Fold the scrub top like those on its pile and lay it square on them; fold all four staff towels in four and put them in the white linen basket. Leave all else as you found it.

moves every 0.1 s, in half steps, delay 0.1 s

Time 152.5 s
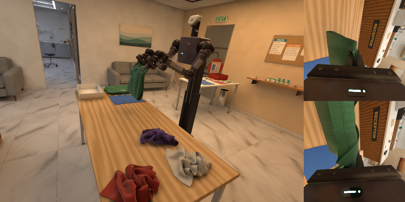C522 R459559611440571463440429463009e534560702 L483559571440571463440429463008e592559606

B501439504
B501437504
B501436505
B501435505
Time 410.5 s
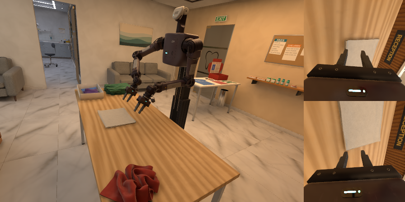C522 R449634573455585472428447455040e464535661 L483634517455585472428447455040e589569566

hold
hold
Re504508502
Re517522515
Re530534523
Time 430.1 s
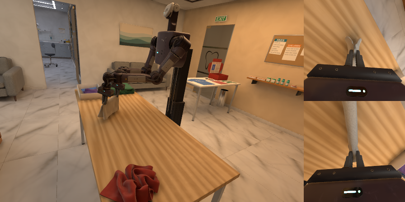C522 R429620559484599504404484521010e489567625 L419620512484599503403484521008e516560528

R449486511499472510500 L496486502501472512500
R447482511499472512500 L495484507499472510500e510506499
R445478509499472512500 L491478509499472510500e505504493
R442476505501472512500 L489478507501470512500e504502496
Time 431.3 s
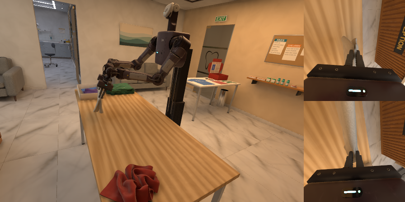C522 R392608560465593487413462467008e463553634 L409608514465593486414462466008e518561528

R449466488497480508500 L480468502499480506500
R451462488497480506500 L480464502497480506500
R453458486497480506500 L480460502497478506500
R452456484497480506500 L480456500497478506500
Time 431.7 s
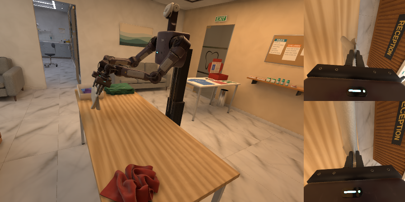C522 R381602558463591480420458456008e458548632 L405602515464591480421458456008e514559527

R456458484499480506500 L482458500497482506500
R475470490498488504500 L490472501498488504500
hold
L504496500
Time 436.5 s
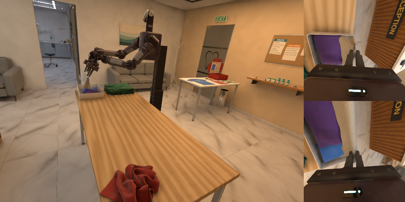C522 R320594660461589477423455454008e408541725 L345594617461589477424455453008e454555617

B505468496
L504498496500502500500 B504474496
B503480497
B503487498
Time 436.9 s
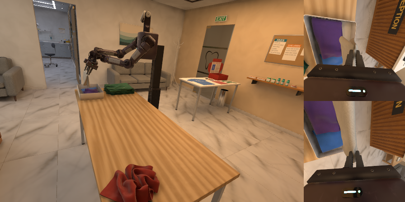C522 R313594677461589477423455455008e401541742 L337594634461589478423455455008e446555633

B501494499
hold
hold
hold
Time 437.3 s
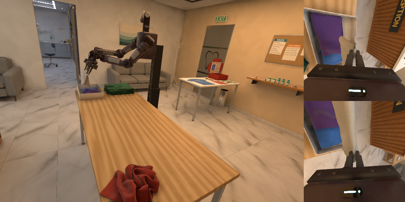C522 R312594679461589477423455456008e401541743 L336594636461589478423455455008e445555634

hold
L502498504498500500500
L502498502
hold
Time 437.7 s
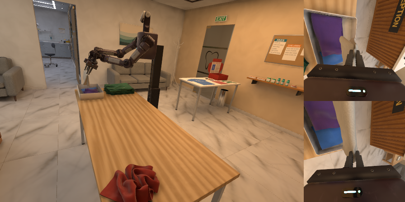C522 R312594679461589477423455456008e401540744 L336594636461589478423455455008e444554634

hold
hold
hold
L504498500
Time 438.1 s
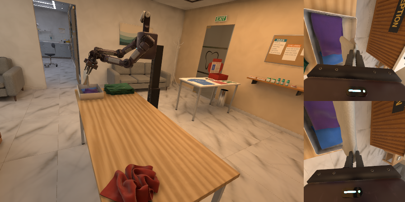C522 R312594679461589477423455456008e401541744 L336594636461589478423455455008e444554634

hold
hold
hold
hold
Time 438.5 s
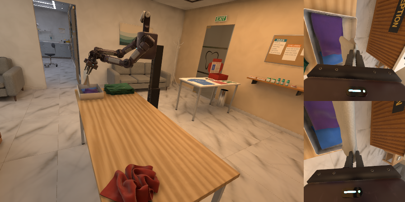C522 R312594679461589477423455456008e401541744 L336594636461589478423455455008e444554634

hold
hold
R472498478493500513500 L472498478493500513500
R442500457486500523500 L440498461486500525500
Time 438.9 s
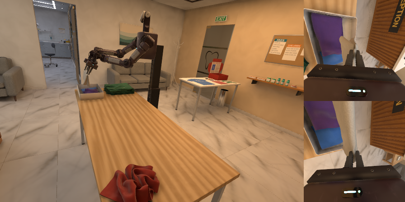C522 R312594679461589477423455456008e401541744 L336594636461589478423455455008e444554634

R432500454485500529500 L434500456483500530500
R436500458485500529500 L438502459483500530500
R444500463484500527500 L447502465486500527500
R453500470486500523500 L453500470488500523500
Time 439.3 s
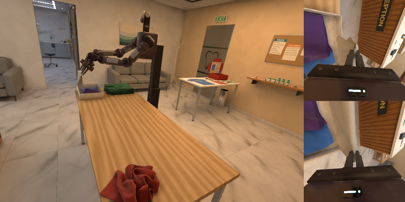C522 R296595669444576467434435462008e399538738 L321595627444576467434435462008e440551635

R460504475488500521500 L459504473488500521500
R466504479490500519500 L466504477490500519500
R483502487495500512500 L483502485
R498496496 L497498494498500504500
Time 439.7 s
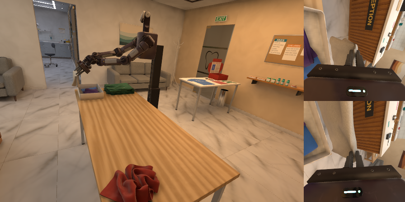C522 R288597664435566462443425467008e398535731 L313597622435566462443425467008e437547636

hold
R508494503498500502500 L506494499498500502500
L506496499
hold
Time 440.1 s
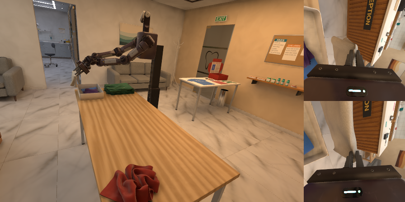C522 R287597664434564462444424467008e398535730 L312597622434565462444424467008e436547636

hold
hold
R508494499
R512492499 L506494499
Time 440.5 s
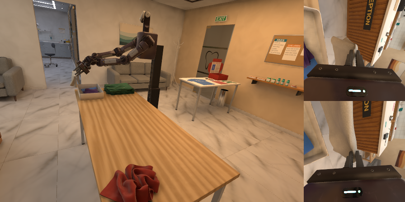C522 R287597664434564461444423467008e398535730 L312597622434565462444424467008e436547636

R512492501
hold
L504496498
hold
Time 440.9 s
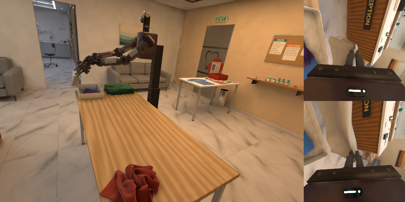C522 R288596664434564462444423467008e398536731 L312597622434565462444424468008e436547636

hold
hold
hold
hold
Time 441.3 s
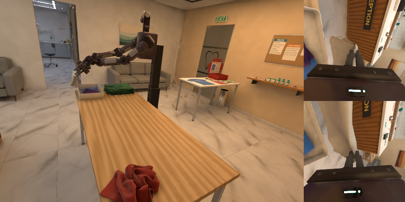C522 R288596663434564461444423467008e398536731 L312597621434565462444424467008e436547636

hold
R506502501e497498484 L504504500e494498497
R506516501e497512484 L504518500e494512497
R506534499e497524484 L504532498e492526501
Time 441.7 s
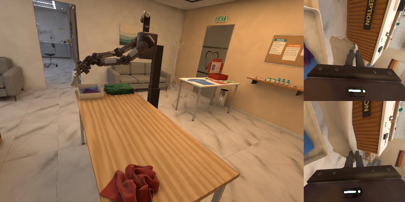C522 R288597664434564462444424468008e398538731 L312598622434565462444424468008e436548635

R504544500e496530480 L504544500e492532503
R504546500e498532480 L504548500e492532505
R506540501e499532484 L504542500e492532503
R508534501e497532488 L506536499e492532503
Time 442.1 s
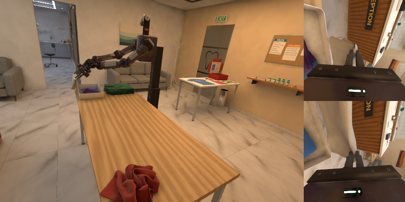C522 R288608663434564461444424467008e398547729 L312608621434565462444424467008e436557635

R506532503e497530488 L506532497e492532503
R506526501e497532492 L506526499e494534501
R506510499e498522496 L504512500e494522499
hold
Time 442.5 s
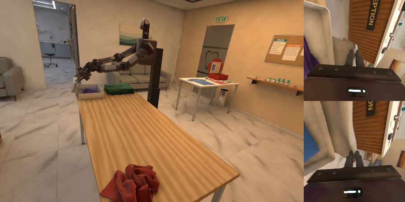C522 R288615664434564462444424467008e398553730 L312615622434565462444424467008e436564635

hold
hold
hold
hold
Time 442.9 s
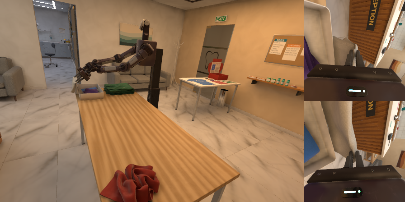C522 R288615664434564462444423468008e398555731 L312615621434565462444424467008e436565635

hold
hold
hold
hold
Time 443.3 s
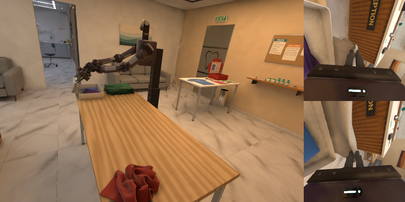C522 R288615663434564462444423467008e398555731 L312615622434565462444424467008e436565635

hold
hold
hold
hold
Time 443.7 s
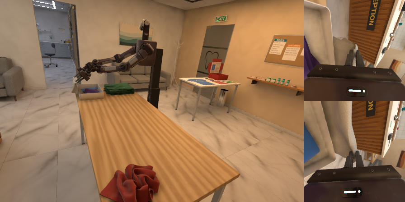C522 R288615663434564462444423467008e398555731 L312615622434565462444424467008e436565635

hold
hold
hold
hold
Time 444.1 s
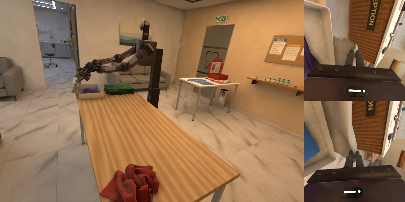C522 R288615663434564462444423467008e398555731 L312615622434565462444424467008e436565635

hold
hold
hold
hold
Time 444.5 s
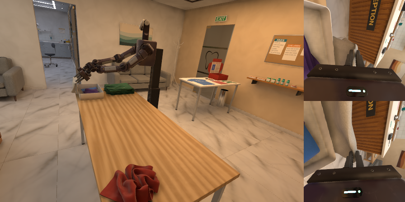C522 R288615663434564462444423467008e398555731 L312615622434565462444424467008e436565635

hold
hold
hold
hold
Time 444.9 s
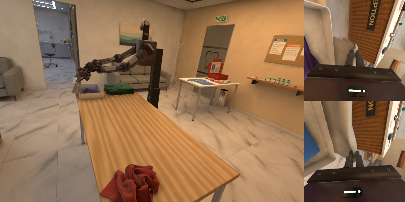C522 R288615663434564462444423467008e398555731 L312615622434565462444424467008e436565635

hold
hold
hold
hold
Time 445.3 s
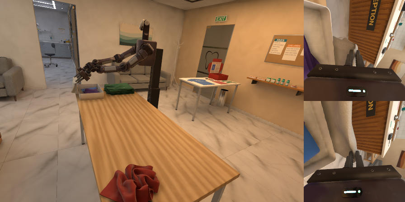C522 R288615663434564462444423467008e398555731 L312615622434565462444424467008e436565635

hold
hold
hold
hold
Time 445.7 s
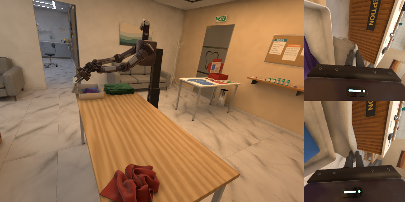C522 R288615663434564462444423467008e398555731 L312615622434565462444424467008e436565635

hold
hold
hold
hold
hold
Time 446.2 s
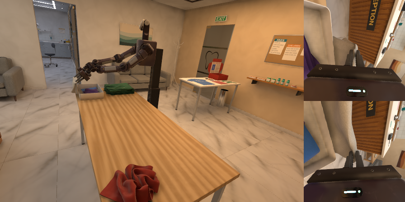C522 R288615663434564462444423467008e398555731 L312615622434565462444424467008e436565635

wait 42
R521502512502500498500 L521502508502500500500
R536508523504500496500 L538508519504500496500
R543512528503500494500 L544510522503500494500
R543512526503500492500 L542510524503500494500
